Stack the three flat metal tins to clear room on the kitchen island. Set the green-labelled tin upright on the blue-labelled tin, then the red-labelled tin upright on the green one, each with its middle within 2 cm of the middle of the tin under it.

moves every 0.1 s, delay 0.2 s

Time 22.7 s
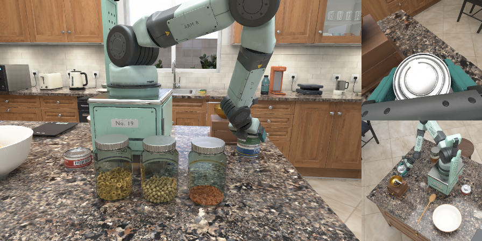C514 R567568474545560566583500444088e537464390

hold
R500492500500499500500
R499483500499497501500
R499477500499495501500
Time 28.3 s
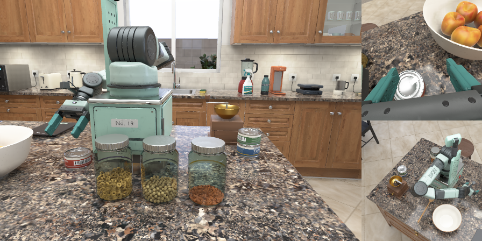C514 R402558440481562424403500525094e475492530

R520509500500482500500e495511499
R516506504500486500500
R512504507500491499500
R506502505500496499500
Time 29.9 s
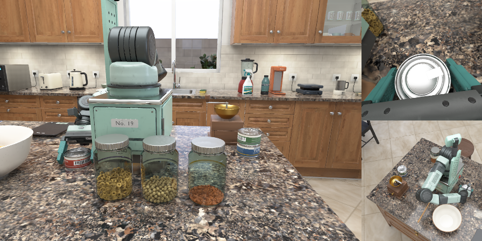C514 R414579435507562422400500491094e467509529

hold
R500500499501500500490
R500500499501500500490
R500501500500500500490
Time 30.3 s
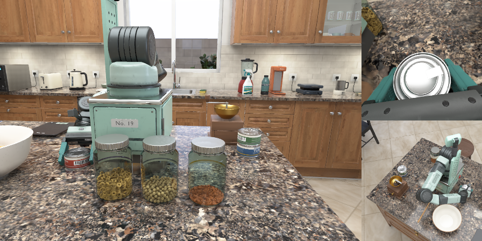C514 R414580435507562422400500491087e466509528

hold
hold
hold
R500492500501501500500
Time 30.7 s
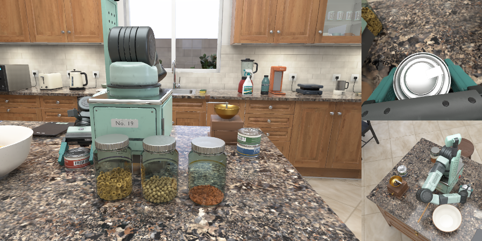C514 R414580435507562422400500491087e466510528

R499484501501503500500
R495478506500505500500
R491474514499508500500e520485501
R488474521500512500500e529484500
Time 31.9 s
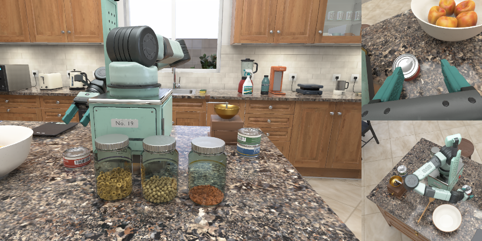C514 R402551462468562429408500540067e494490526

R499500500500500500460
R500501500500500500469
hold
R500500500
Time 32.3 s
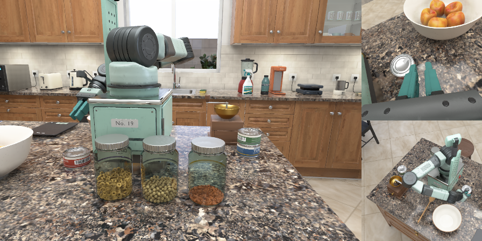C514 R402549465465563430411500545002e498487524

R500499500500500500540
R500501497500498500540
R501503493500496500540
R504507488500492500540
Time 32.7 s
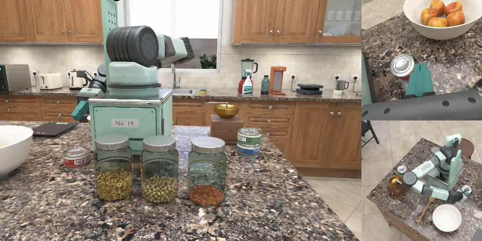C514 R402549465465562430410500544008e498487524

R506511482500488500540
R508514476499485500540
R509515474499483500536e474516507
R511517473500482500500e472517507
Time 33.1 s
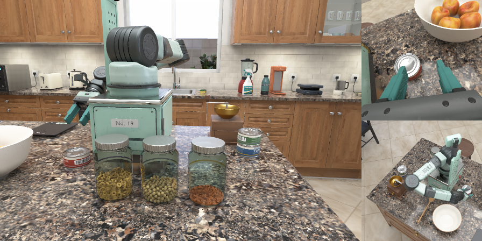C514 R404553458475562426405500531065e493489526

R512517474500483500500e471514506
R512516476500485500500e472513504
R511514480500487500500
R508510486500491500500
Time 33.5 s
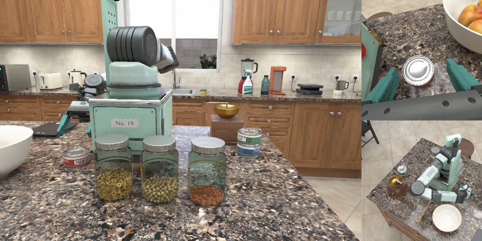C514 R409560447496562421400500506094e481496529

R505507491500494500500
hold
hold
R500500500
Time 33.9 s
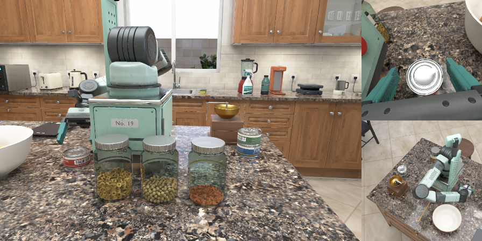C514 R412564441505562421400500493094e473500530

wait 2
R500505498
R500511496
R500519493
R501526491e492519497
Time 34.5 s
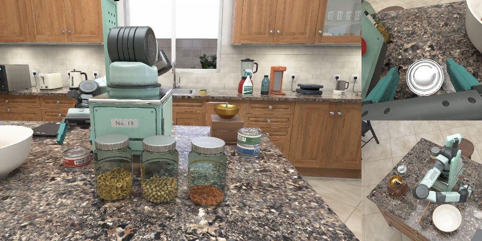C514 R412566440505562421400500493094e472502530

R501527490e492521497
R500522493e493516497
R500514495
R500507497500500500460
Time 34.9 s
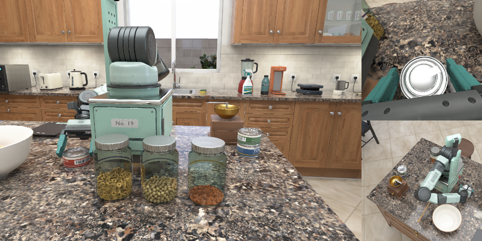C514 R412576437505561421400500493094e469509528

R501504499500500500460
R500502500500500500460
R500501500500500500460
R500501500500500500490
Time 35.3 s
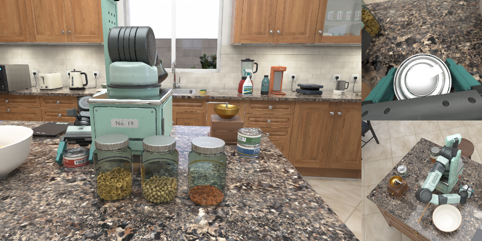C514 R412579436505561421400500493087e468511528

R500501500501500500490
R500501500501500500490
hold
hold
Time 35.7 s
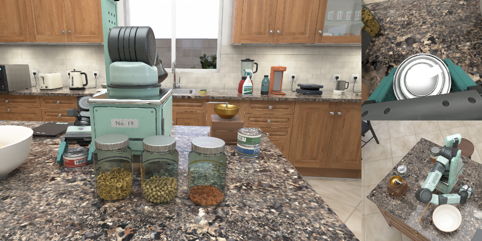C514 R412579436505561421400500493087e468511528

hold
R500493500
R499484501500501500500
R496477506500504500500
R493474513500507500500e518483502
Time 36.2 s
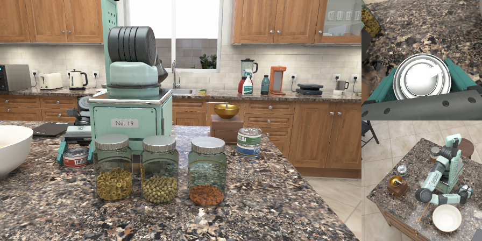C514 R412578436505562421400500493087e468510528

R490472520500511500500e526482500
R488472526500514500500e532481499
R487472531500517500500
R487472535499518500500
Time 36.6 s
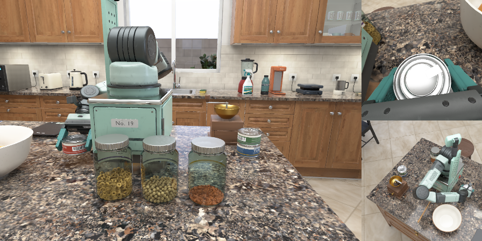C514 R409568441497562422400500504087e475502529

R488472537499519500500
R489472539500519500500e537483489
R492472541500519500500
R496473541500519500500
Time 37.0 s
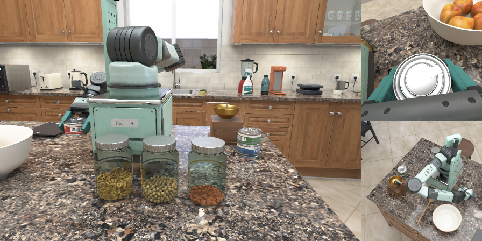C514 R403554458474562426406500534087e494491525

R501474540500519501500
R506474540500519501500e539484478
R511476537500519500500e539486475
R516478535500519500500
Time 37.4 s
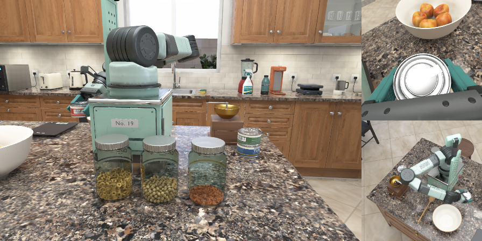C514 R402543474456562435417500556087e506484520

R521479533500519500500
R524481529500518500500
R529482527500519500500e538488459
R533484525500519500500
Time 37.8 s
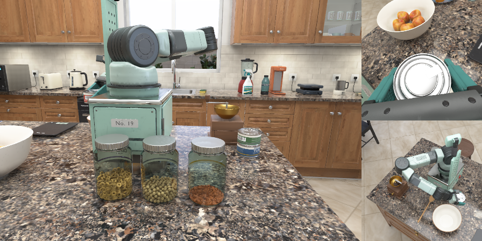C514 R409534489439562451437500578087e523477507

R535486521499519500500
R537489518500519500500
R540490516500519500500e529493443
R542492513500518500500e525497441
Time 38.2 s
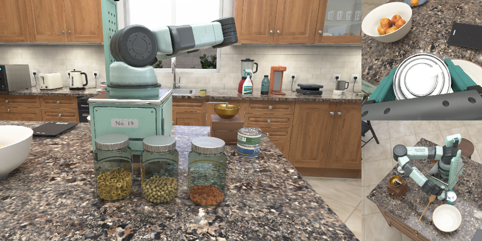C514 R425526501426562473466500594087e542470481

R543494510500518500500e519496439
R544495507500519500500e515495437
R545496505500519500500e510496436
R545497504500519500500e504497439
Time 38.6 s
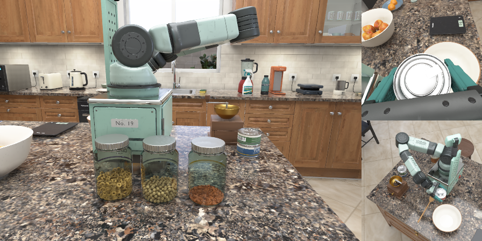C514 R441523506421561492490500599087e550469461

R546498501500519500500e500498438
R544499499500518500500e495499441
R544501497500519500500e491499443
R544502495500519499500e488499445
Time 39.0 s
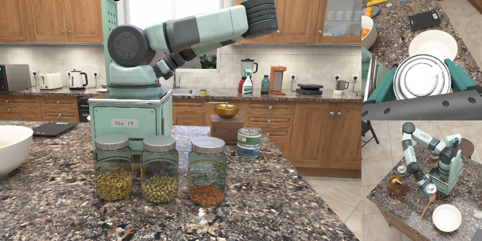C514 R464522507423561518523500597087e552467426

R543502492500519499500
R542503490500519500500
R540505488499519500500e479499453
R539506487499519500500
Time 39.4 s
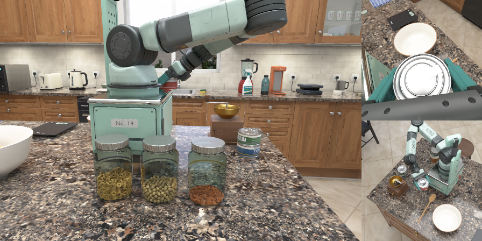C514 R483523504432561540550500587087e545467402

R538507486500519500500
R537508485500519500500
R536509484500519500500e475500467
R536511484500519499500e475500471
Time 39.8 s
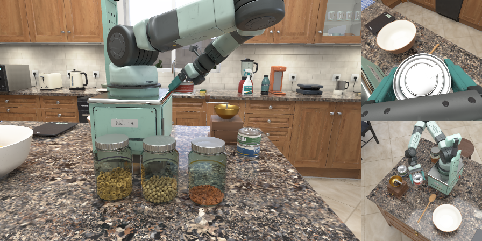C514 R500526499445561557573500569087e534466385

R534512485500518499500e478498477
R533513485499519500500e479496481
R531513486499519500500
R531513486500519500500
